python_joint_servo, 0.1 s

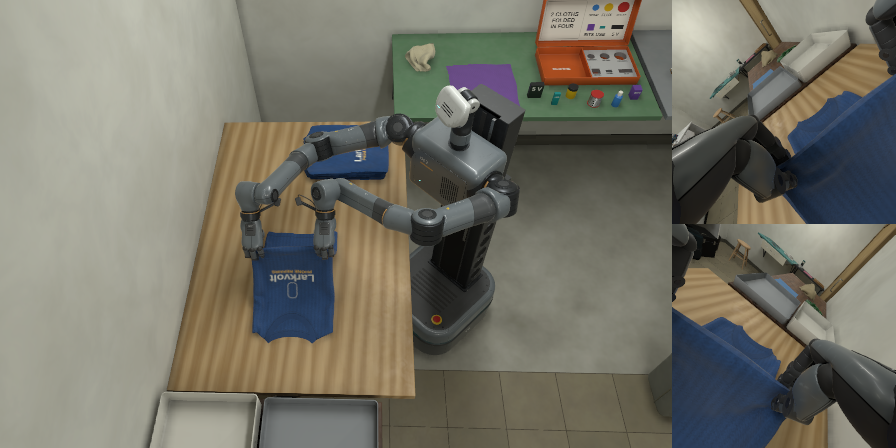R joints 58 53 -33 75 84 -73 -23, 707 -261 185, 1 0 -100, 69 73 1, 4, tips 16 31 124, 24 51 125, 6 51 125, -13 49 122. L joints 104 14 -87 83 78 -103 133, 553 -119 184, 0 1 -100, -69 -72 0, 5, tips 17 -29 124, 24 -51 125, 6 -51 125, -13 -49 122. Torso joints 603. Base. Camera 1140 707 1758, -36 -46 -81, -74 67 -5
right.servo_j([1.008, 0.929, -0.578, 1.311, 1.465, -1.278, -0.394])
right.gripper.move(0.004)
right.move_thumb(0.016, 0.031, 0.124)
right.move_index(0.024, 0.051, 0.125)
right.move_middle(0.006, 0.051, 0.125)
right.move_ring(-0.013, 0.049, 0.122)
left.servo_j([1.817, 0.246, -1.524, 1.454, 1.364, -1.789, 2.328])
left.gripper.move(0.005)
left.move_thumb(0.017, -0.029, 0.124)
left.move_index(0.024, -0.051, 0.125)
left.move_middle(0.006, -0.051, 0.125)
left.move_ring(-0.013, -0.049, 0.122)
torso.move(0.603)
base.move(0.000, 0.000, 0.000)

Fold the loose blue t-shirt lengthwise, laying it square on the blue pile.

right.servo_j([1.010, 0.931, -0.580, 1.312, 1.467, -1.278, -0.393])
right.gripper.move(0.000)
right.move_thumb(0.021, 0.063, 0.111)
right.move_index(0.022, 0.031, 0.116)
right.move_middle(0.006, 0.041, 0.120)
right.move_ring(-0.012, 0.048, 0.121)
left.servo_j([1.818, 0.247, -1.520, 1.454, 1.364, -1.793, 2.326])
left.gripper.move(0.000)
left.move_thumb(0.020, -0.061, 0.111)
left.move_index(0.023, -0.031, 0.116)
left.move_middle(0.006, -0.043, 0.120)
left.move_ring(-0.013, -0.048, 0.121)
torso.move(0.628)
